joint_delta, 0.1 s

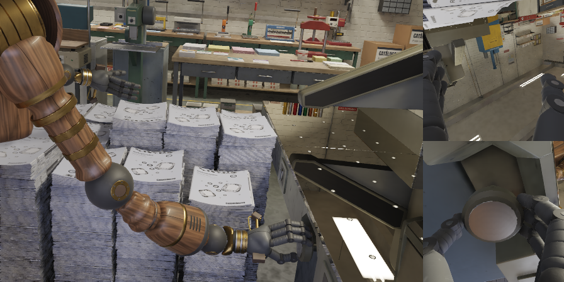R joints 22 11 35 -116 -46 156, 668 -521 801, 71 -70 0, -23 -23 95, 73, tips 0 -47 145, 23 38 146, 0 44 146, -23 38 146. L joints 6 24 108 36 -31 -115, 685 302 1068, 97 -22 -14, 25 93 28, 126, tips 0 76 145, 23 -74 147, 0 -74 147, -23 -74 147. Torso joints 807. Camera -200 -1005 1396, 68 66 -32, 71 -70 8

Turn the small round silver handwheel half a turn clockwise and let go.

R500500501501502498505t500497500i500503500m500503500r500503500 L500500499500500500500
